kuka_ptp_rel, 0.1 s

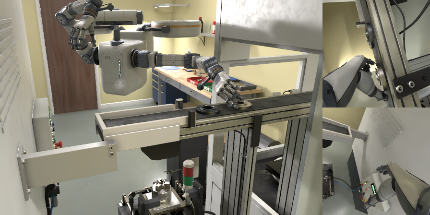R joints 148 9 -96 83 -69 90 -107, 380 50 855, 0 0 -100, 100 0 0, 96, tips 15 -12 123, 21 106 124, 4 106 125, -13 107 122, -28 104 102. L joints 84 96 -77 66 65 -35 -43, 382 748 669, 5 84 -55, -100 7 0, 70, tips 16 12 123, 15 -102 125, 6 -44 73, -10 -41 63, -22 -40 57. Torso joints 907. Camera 1443 880 998, -87 -38 -32, -40 92 0

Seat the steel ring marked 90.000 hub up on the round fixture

R: PTP_REL {A1 0.01, A2 0.04, A3 0.00, A4 0.05, A5 0.00, A6 0.00, A7 0.01}
L: PTP_REL {A1 0.96, A2 -0.50, A3 1.98, A4 -0.06, A5 -0.44, A6 -2.51, A7 -1.22}
L: GRIP(70.0)
